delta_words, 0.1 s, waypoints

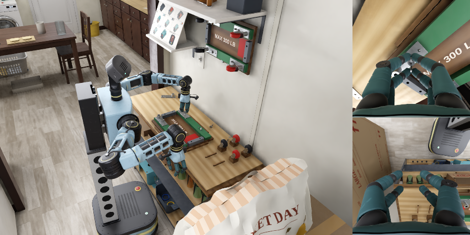R 7 967 963, 1 100 0, -51 0 86, 33, tips 19 -25 131, 19 25 131, -19 25 131, -19 -25 131. L 68 1038 1606, 0 100 0, -26 0 -97, 0, tips 18 7 131, 19 -8 131, -19 -7 130, -19 8 130. Base. Camera 1129, 0 57 82, 100 -1 0

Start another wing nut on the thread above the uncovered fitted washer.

R away 1 tipaway 0 open 1t500499500i500500500m500500500r500500500 L down 7t500493497i500510496m500508497r500493497 B500500500
